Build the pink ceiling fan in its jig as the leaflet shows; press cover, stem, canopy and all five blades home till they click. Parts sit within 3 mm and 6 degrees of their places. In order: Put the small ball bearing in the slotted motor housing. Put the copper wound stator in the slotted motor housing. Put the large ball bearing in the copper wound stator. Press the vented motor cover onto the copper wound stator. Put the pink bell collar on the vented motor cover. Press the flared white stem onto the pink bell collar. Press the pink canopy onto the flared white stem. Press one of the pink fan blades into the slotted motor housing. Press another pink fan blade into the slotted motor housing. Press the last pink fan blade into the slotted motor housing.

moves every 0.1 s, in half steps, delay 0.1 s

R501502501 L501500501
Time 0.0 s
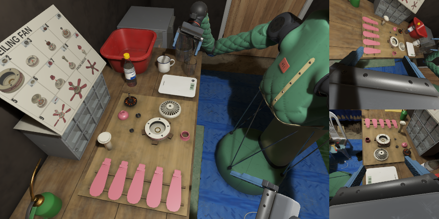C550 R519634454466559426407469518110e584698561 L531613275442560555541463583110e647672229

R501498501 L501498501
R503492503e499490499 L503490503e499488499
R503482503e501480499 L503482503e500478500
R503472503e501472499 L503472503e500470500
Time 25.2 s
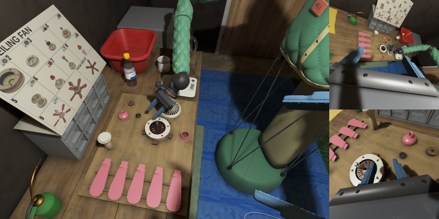C550 R475680389434562457445500584048e528593525 L531550275442560556541462583110e647609229

R414500537500508500500e493482496
R438510527500506500500e496496493
R466520515e498508490
R489516506e498508490
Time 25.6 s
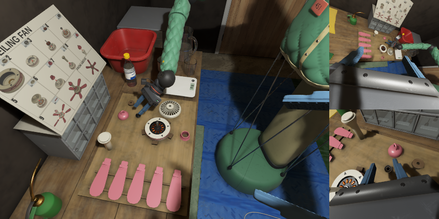C550 R459682395433562461450500586048e527590525 L531550275442560555541462583110e647609229

Re498502493
hold
hold
hold
R501522501
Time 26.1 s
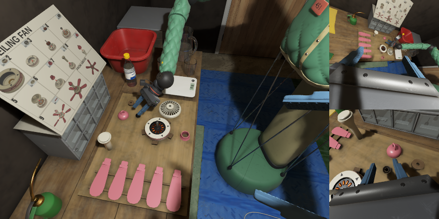C550 R458683396432562461450500586048e527591525 L531550275442560556541462583110e647609229

R501542501
R503548503
R500536503
R501522501
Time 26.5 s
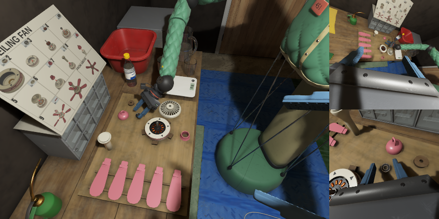C550 R458690396432562461450500586048e528596523 L531550275442560556541462583110e647609229

hold
R501500501
R501500501499500501460
R501500501499500501460
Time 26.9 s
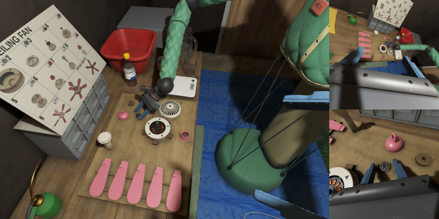C550 R458693396432562461450500586048e528598522 L531550275442560556541462583110e647609229

R503500503500500500460
R503500503500500500460
R501500501
hold
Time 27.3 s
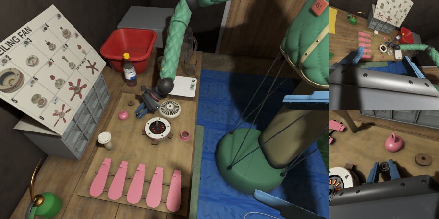C550 R458693396432562461450500586027e529598523 L531550275442560556541462583110e647609229

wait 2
R501480501
R503456500
R515436490500498500500
R531428477500496500500
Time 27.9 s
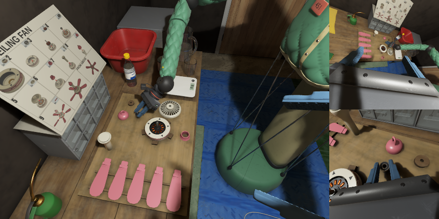C550 R458688395432562460450500586027e528595524 L531550275442560556541462583110e647609229

R549438461500492500500
R565452446500488500500
R571462441500486500500
R572462439500486500500e481480468
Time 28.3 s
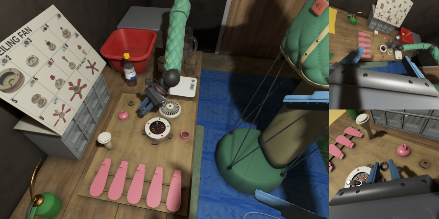C550 R468675387434562457445500583027e525588523 L531550275442560556541462583110e647609229

R570464442500488500500e481480465
R565470446500490500500
R546492464500492500500
R521516484
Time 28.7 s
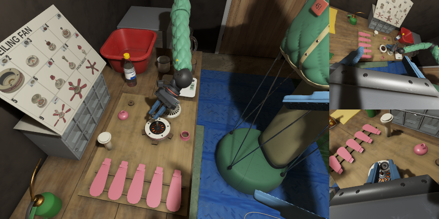C550 R482667374438562451438500578027e522585517 L531550275442560556541462583110e647609229

R506518497
hold
hold
hold
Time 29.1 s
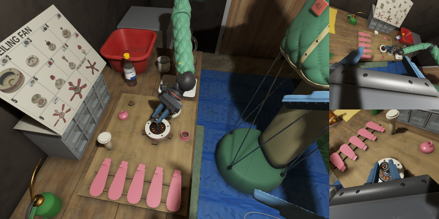C550 R485670372439562450436500577027e522587515 L531550275442560556541462583110e647609229

hold
hold
R503510503
R504520501
R504530501
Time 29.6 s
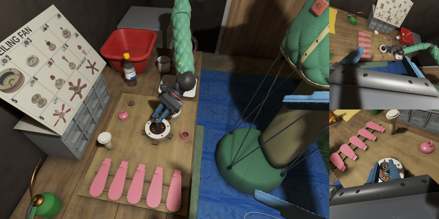C550 R485670372439562450436500577027e522587515 L531550275442560556541462583110e647609229

R501538501
R501548501
R503548503
R503538503
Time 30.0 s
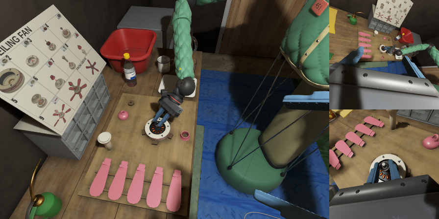C550 R485678372439562450436500577027e523593514 L531550275442560556541462583110e647609229

R503524503
R501510501
hold
hold
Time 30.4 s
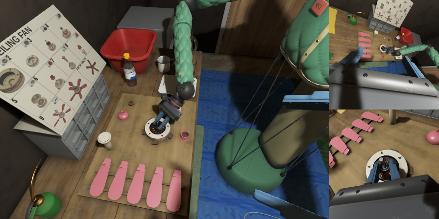C550 R485684372439562450436500577027e525597513 L531550275442560556541462583110e647609229

R501502501499500499512
hold
hold
hold
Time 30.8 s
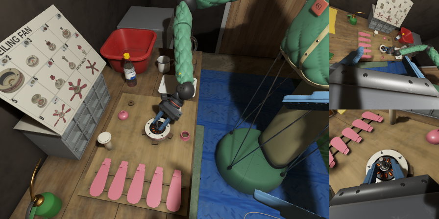C550 R485684372440562450436500577039e525597513 L531550275442560556541462583110e647609229

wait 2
R514488514
R529472528500500500523
R545460546
R549458564501502499500
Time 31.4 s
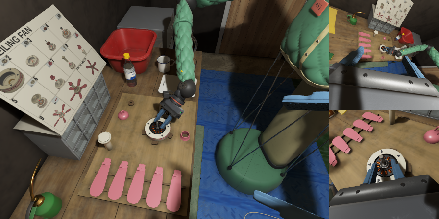C550 R488681374440562450436500577039e525596517 L531550275442560556541462583110e647609229

R543474583504508496500
R532496597506512494500
R523508603504514493500
R520512600504514493500
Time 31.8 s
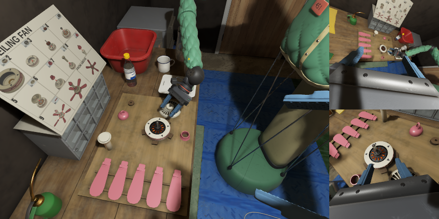C550 R497675391439565455440500580062e530591532 L531550275442560556541462583110e647609229

R515518570504510496500
R508524535503506497500e507500513
R503520514
hold
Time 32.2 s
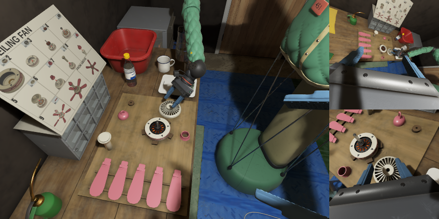C550 R500679406438568461447500585062e536590542 L531550275442560555541462583110e647610229

hold
hold
hold
hold
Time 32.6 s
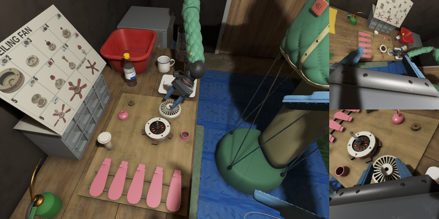C550 R500680407438568461447500585062e536590542 L531550275442560556541462583110e647609229

hold
R501518504
R503536506
R504542507
R504536504
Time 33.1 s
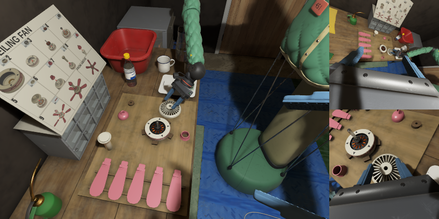C550 R500684407438568461447500585062e536592542 L531550275442560556541462583110e647610229

R503522503
hold
hold
R501500501500500500460
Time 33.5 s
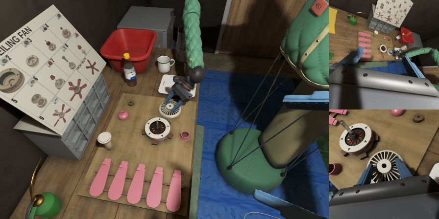C550 R500688407438568461447500585062e537595541 L531550275442560556541462583110e647609229

R501500501500500500460
R501500501500500500460
hold
R501502501500500500460
hold
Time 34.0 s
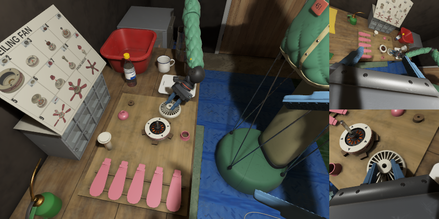C550 R500688407438568461447500585038e537595541 L531550275442560556541462583110e647609229

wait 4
R501476501
R500448500
R497420492
R493408479500498500500
R479422452500494500500
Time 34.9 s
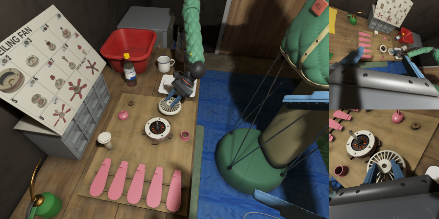C550 R500678406438568461447500585038e536589542 L531550275442560556541462583110e647610229

R467444424500492500500e454460439
R460464406500490500500e447468416
R459476402499488501500e452474412
R461480405499488501500e459482413
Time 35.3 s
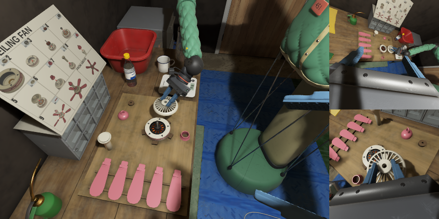C550 R493665391441569458442500582038e527580531 L531550275442560555541462583110e647609229

R463484412500490500500
R475504440500494500500
R490520470499496501500
R498518493
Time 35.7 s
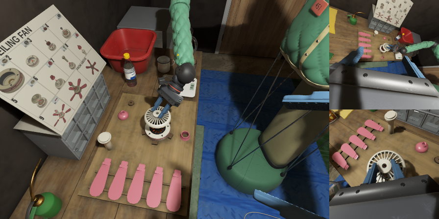C550 R485663373444569454437500577038e520578515 L531550275442560556541462583110e647609229

hold
hold
hold
hold
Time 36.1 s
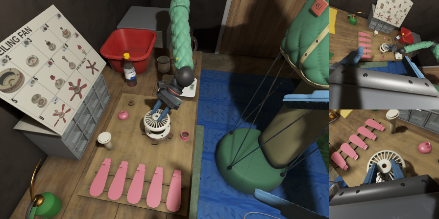C550 R485665372444568453436500577038e520580514 L531550275442560555541462583110e647609229

hold
hold
R503514503
R503528503
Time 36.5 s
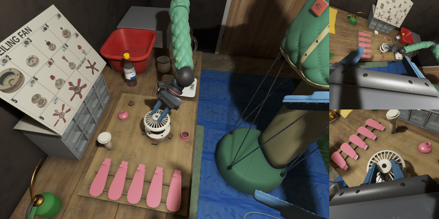C550 R485665372444568453436500577038e520580514 L531550275442560556541462583110e647609229

R503528503
R501520501
R503516503
R503514503
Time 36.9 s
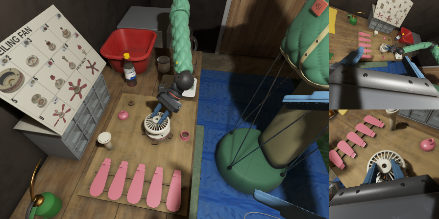C550 R485671372444568453436500577038e520583513 L531550275442560556541462583110e647609229

hold
hold
R500500503
hold
hold
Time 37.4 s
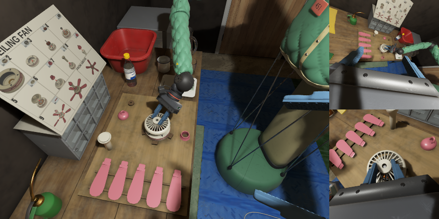C550 R485672372444568453436500577038e521584513 L531550275442560556541462583110e647609229

hold
R501516501
R501532501
R503538503
R503534503
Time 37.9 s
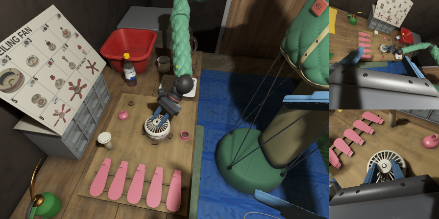C550 R485676372444568453436500577038e521587512 L531550275442560556541462583110e647609229

R501528501
R499522501
R500522500
R500526500
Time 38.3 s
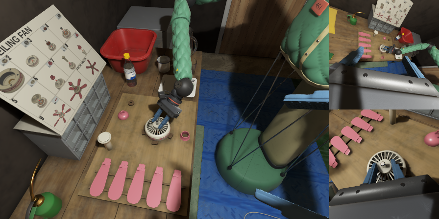C550 R485680372443567453436500577038e522590512 L531550275442560556541462583110e647609229

hold
hold
hold
hold
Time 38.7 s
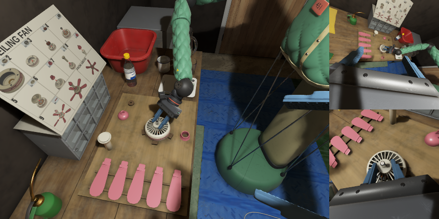C550 R485680372443567452436500577038e522591512 L531550275442560556541462583110e647609229

hold
R500516500
R501508501
R503502503
R503496503
R503494503
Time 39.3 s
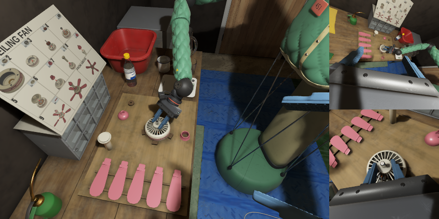C550 R485680372444568453436500577038e522591512 L530551275442560556541462583110e647610229

hold
R503494503500500500500
hold
R501498501
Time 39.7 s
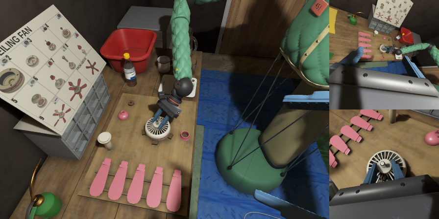C550 R485680372444569454436500577038e522590512 L531550275442560555541462583110e647609229

hold
hold
R503500503
R503502503499500501517
hold
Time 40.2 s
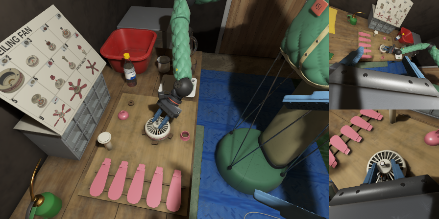C550 R485680372444569454436500577038e522590511 L531550275442560556541462583110e647609229

hold
hold
R501504501
hold
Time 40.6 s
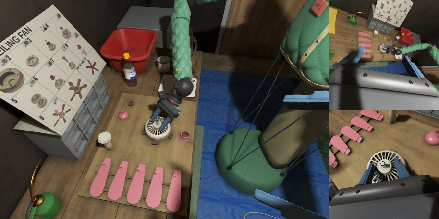C550 R485680372444568453436500577055e522590512 L531550275442560556541462583110e647609229

hold
hold
R516484512
R532468525500500500509
R554458527500498500500
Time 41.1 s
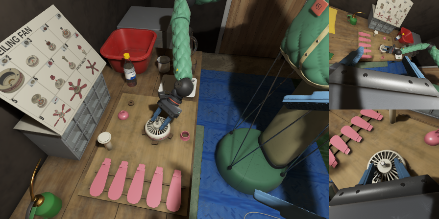C550 R486679373444568453436500577055e522590513 L531550275442560556541462583110e647609229

R574460518500494500500
R585486490499490501500
R588518460499486501500
R591534446499486501500
